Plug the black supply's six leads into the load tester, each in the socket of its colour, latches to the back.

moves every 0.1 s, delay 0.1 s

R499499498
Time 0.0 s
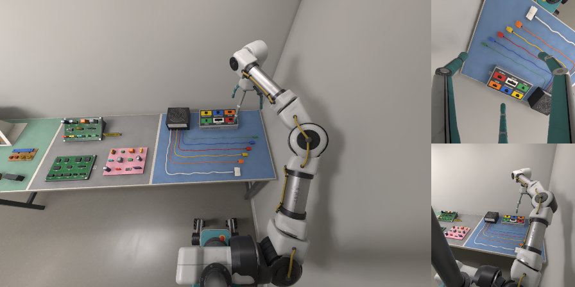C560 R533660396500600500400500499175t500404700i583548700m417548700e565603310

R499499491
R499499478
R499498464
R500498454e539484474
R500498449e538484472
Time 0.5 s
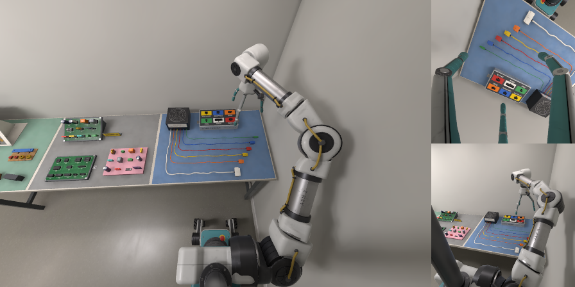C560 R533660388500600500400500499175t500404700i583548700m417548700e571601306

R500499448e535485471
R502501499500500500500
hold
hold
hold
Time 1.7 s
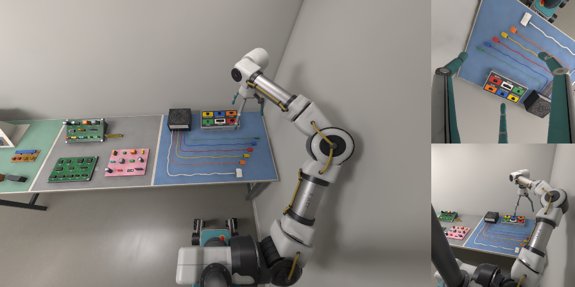C560 R531660385500600500400500499175t500404700i583548700m417548700e569598305

B528548503
B531553504
B533556505
B534557505
B535558504
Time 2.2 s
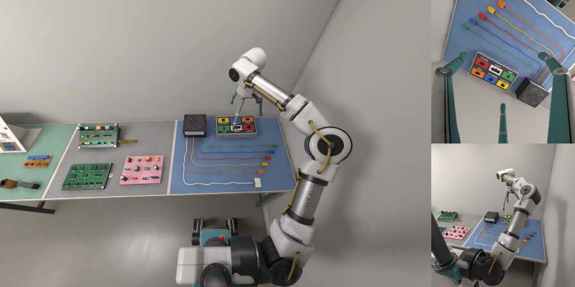C560 R531660385500600500400500499175t500404700i583548700m417548700e573598304

B534557504
B532555504
B529550504
B526545504
B522537504
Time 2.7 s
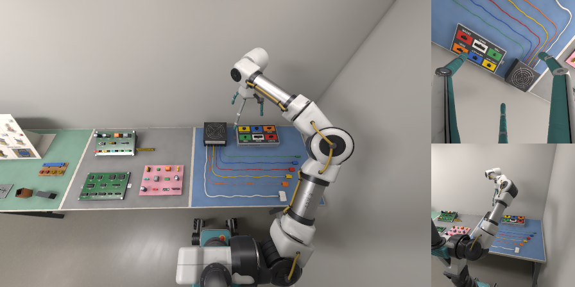C560 R533660384501600500400501499175t500404700i583548700m417548700e576598303

B518529503
B512520501
B506511500
hold
hold
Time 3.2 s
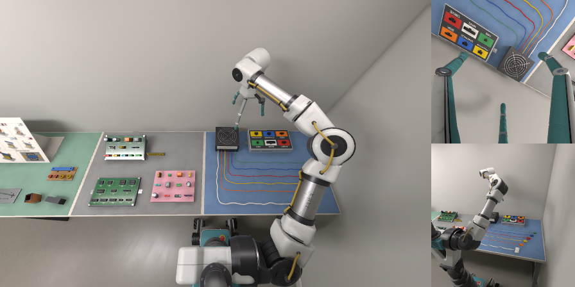C560 R535660384501600500400501499175t500404700i583548700m417548700e579598302

hold
hold
hold
R496498499500500500500
hold
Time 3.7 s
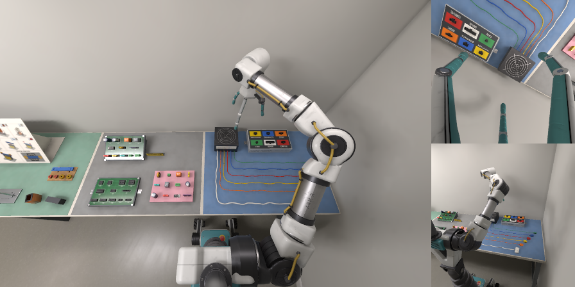C560 R533660385500600500400500499175t500404700i583548700m417548700e576598303

hold
hold
hold
R499497498
R499494498e505508506
R499488498e508511509
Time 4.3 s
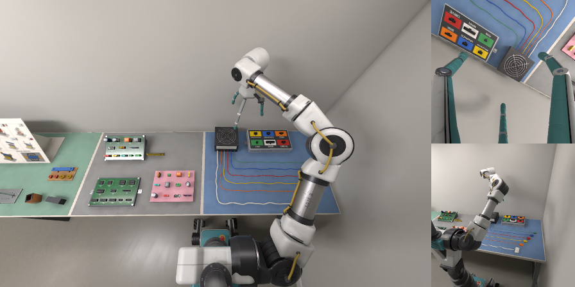C560 R533660385500600500400500499175t500404700i583548700m417548700e576599304

R499482498e509510510
R499477498e506504509
R499472498501500500500e503498507
R499468498e499496507
R499469499e497494506
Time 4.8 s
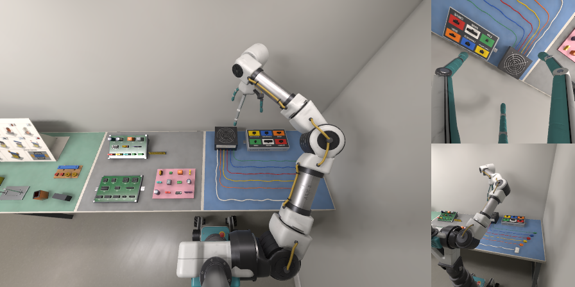C560 R533659391500600501400500499175t500404700i583548700m417548700e578608313

R498470499e495492506
R498474499e496489505
R498473498e496487504
R499474498e496486503
R499476499e496487503
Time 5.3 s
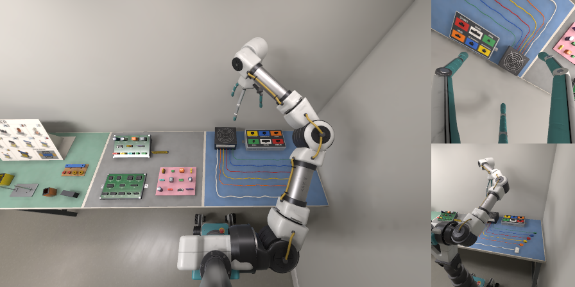C560 R532657398500600501400500499175t500404700i583548700m417548700e577613321

R499478499e496488504
R499477499e496487504
R498478499e497487503
R498478499e497486503
R498477499e497486504
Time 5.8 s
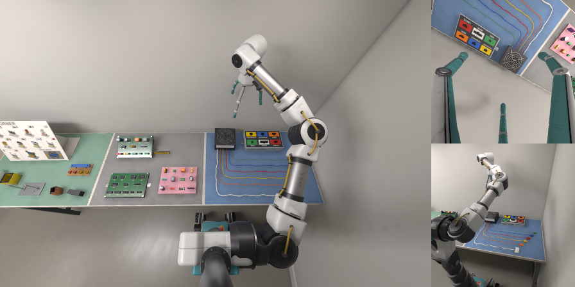C560 R532658402500600501400500499175t500404700i583548700m417548700e576617326

R499475499e496485504
R499476499e497485503
R499478498e497486503
R499480498e498487503
R499479498e497487504
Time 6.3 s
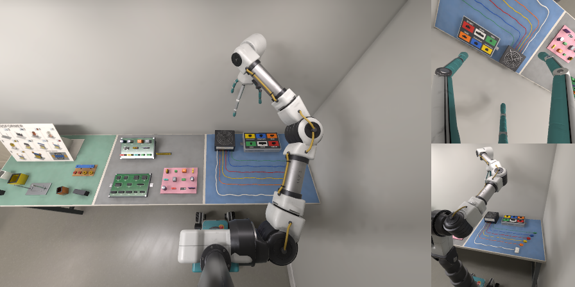C560 R532658404500600501400500499175t500404700i583548700m417548700e575620329

R499480499e497488504
R498479499e496487504
R498480499e497488504
R499479498e498486504
R499479498499500500500e498486504
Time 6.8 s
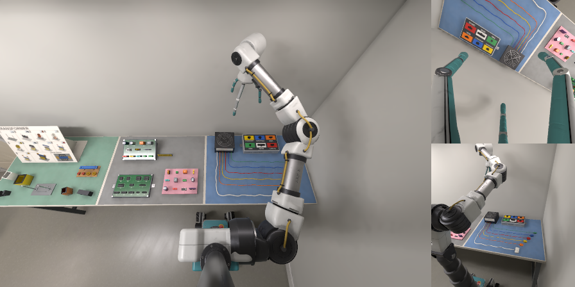C560 R532658405500600501400500499175t500404700i583548700m417548700e574623331

R499476498e497483504
R499473498e497480503
R498473498e498478502
R498474498e499477501
R498477499e500478501
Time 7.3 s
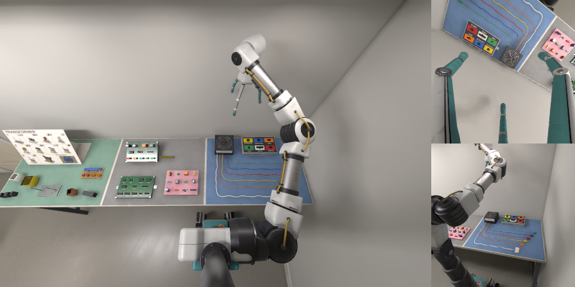C560 R532659405500600500400500499175t500404700i583548700m417548700e573625332

R498481499e501481501
R499487499e501487500
hold
R499497498
hold
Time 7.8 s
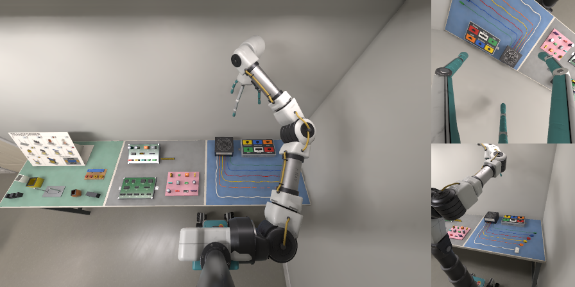C560 R532661406500600500400500499175t500404700i583548700m417548700e574626333

hold
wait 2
R499499498501500499500
R500500499501501499500
R502502499502502498500
R505504500502502497500
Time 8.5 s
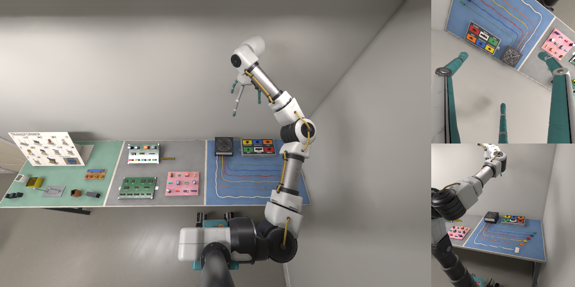C560 R533661406501600501400501500175t500404700i583548700m417548700e574626332

R507506500503503496500
R509507500504504495500
R510509500505505493500
R511510500506505492500
R513512500507505492500
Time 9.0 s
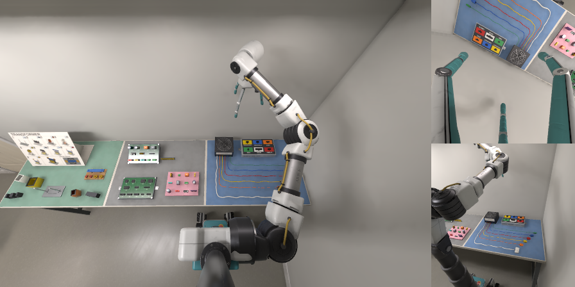C560 R537664407508600506400508505175t500404700i583548700m417548700e577628332

R514514500508506492500
R515515499509506491500
R516517498510507491500
R515518497511506491500
R515520495513506491500
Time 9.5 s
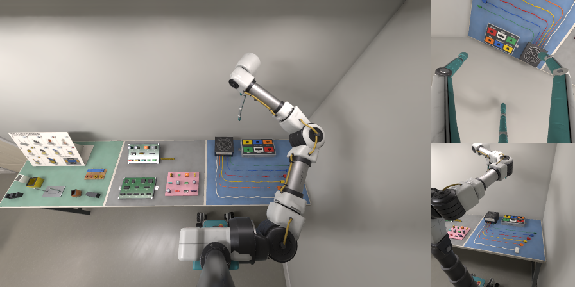C560 R545671408522596517403519516175t500404700i583548700m417548700e584631330

R515521493514505491500
R513522490514505492500
R510523489515504494500
R506524488517502496500
R501526490520499500500
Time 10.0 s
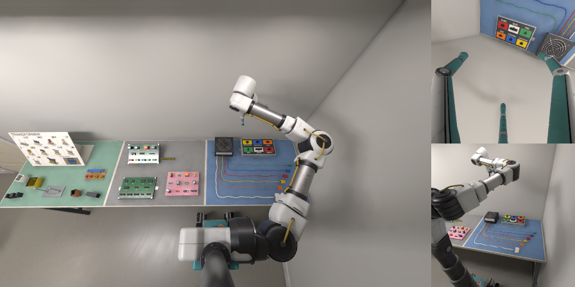C560 R552680407534587535407525528175t500404700i583548700m417548700e595638326

R492523498525494505500e535525478
R481515509527488511500e536525475
R472502519528483515500e534522474
R467487526528479516500
R466473529528477514500
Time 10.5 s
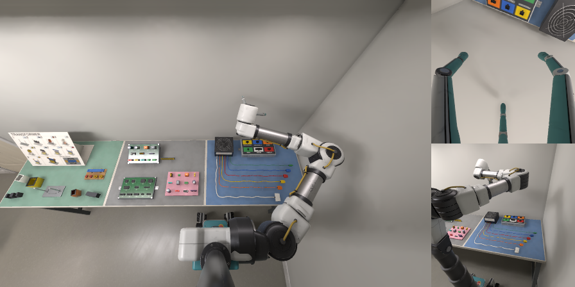C560 R543685414514569572402501518175t500404700i583548700m417548700e610650316

R466462527529475511500
R467452521531474508500
R469444512534472503500
R473438501537472497500
R478436490538474490500
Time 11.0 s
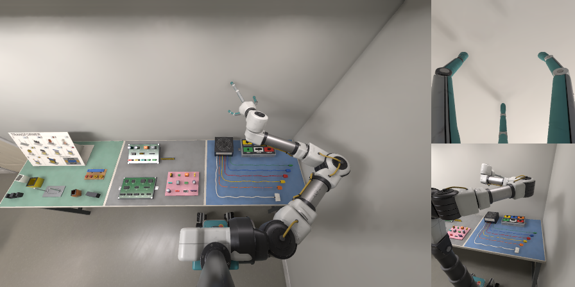C560 R529666424479535592402491481175t500404700i583548700m417548700e617657309

R482437479539478485500
R483437470539481482500e518509475
R481439462538482481500e516505477
R475441454536481481500e514502479
R466449446532478481500e511499483
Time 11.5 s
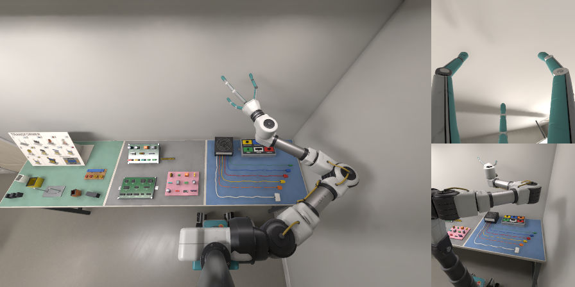C560 R518633411450488586417536457175t500404700i583548700m417548700e625660298

R458464442525475481500e509495486
R456484443515473481500e507493489
R459505448505474479500
R468523455497477477500
R477538462492481474500e504491495
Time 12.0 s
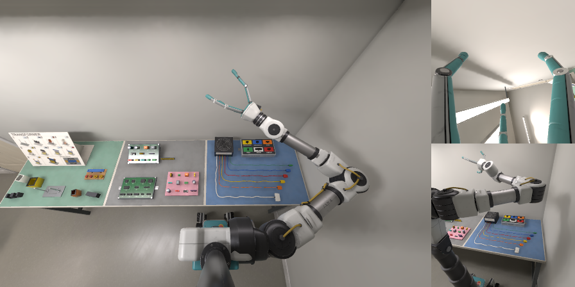C560 R501627389422488562447564445175t500404700i583548700m417548700e628656295

R488552469490486471500e501501498
R499568477490491466500e501503499
R508582481492494461500e501499499
R515595480495494456500e500498501
R523606479499492451500
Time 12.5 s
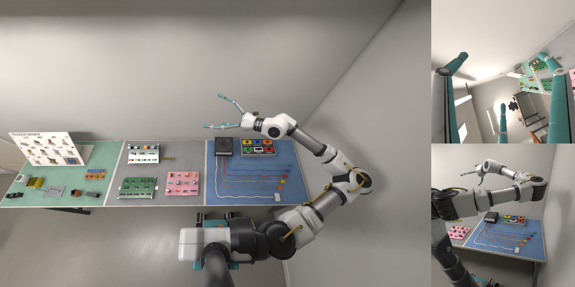C560 R498657376418533546489571430175t500404700i583548700m417548700e628653293

R531612477503489448500
R536611475506485447500
R539604472509480448500
R540594471509476450500
R541582472509474453500
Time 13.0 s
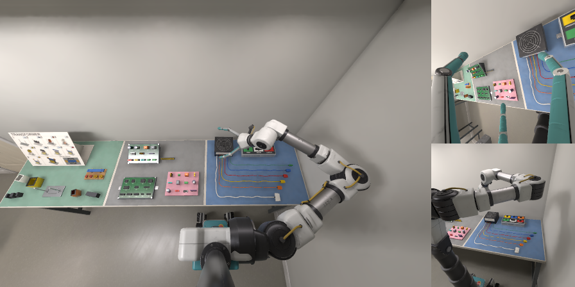C560 R517711365458582538561557444175t500404700i583548700m417548700e626653297

R540570474508473456500
R538559476507473459500
R535548478506473463500
R532538481505475466500
R530530484504477470500
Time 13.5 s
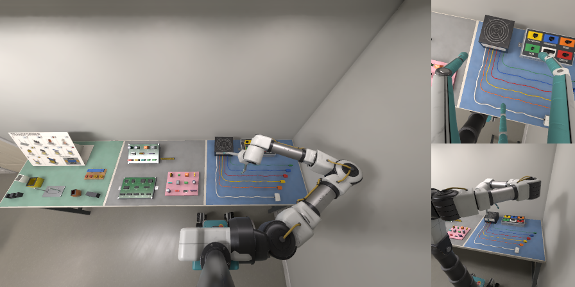C560 R535736356492592538596517478175t500404700i583548700m417548700e624655301

R526523487503480473500e497507505
R522517489503482477500e498508502
R518513491503485480500
R515510493502487483500
R512506494502489486500
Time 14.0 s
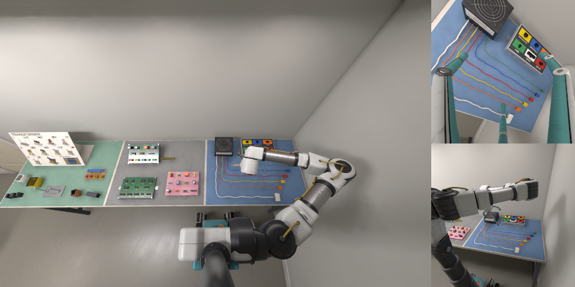C560 R547745352514589544598482506175t500404700i583548700m417548700e621658304

R509504495501492489500
R506502497501494492500
R503501498
hold
hold
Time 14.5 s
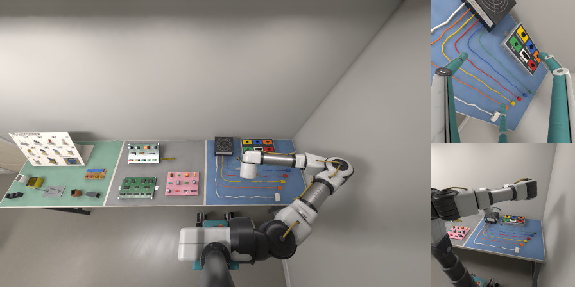C560 R551747351521586547594469516175t500404700i583548700m417548700e620658306

R499499498500500499500
hold
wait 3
R498498499
R497497498
hold
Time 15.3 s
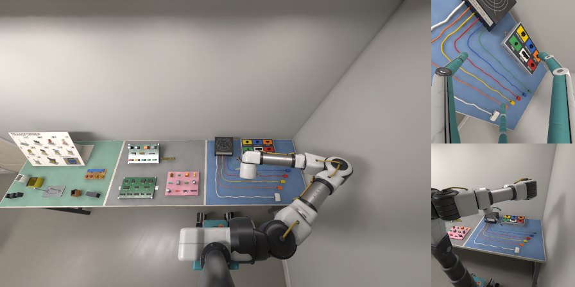C560 R552747350522586547593468516175t500404700i583548700m417548700e620658306

hold
hold
R504502493501504499500t500502500i499499500m501499500
R510506486503509498500t500507500i494496500m506496500
R518511478504514497500t500512500i490494500m510494500
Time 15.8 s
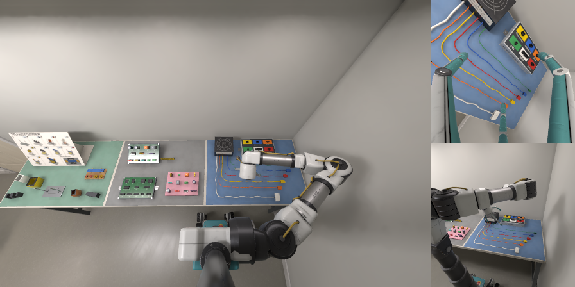C560 R552747349523585547594467514175t500405700i582547700m418547700e620658306

R523514474505518496500t500512500i490495500m510495500
R527516471505520495500t500511500i490495500m510495500
R528516470505521495500t500511500i490495500m510495500
R528516469505522495500t500511500i491494500m509494500
R527517469505522495500t500511500i491494500m509494500e496511503
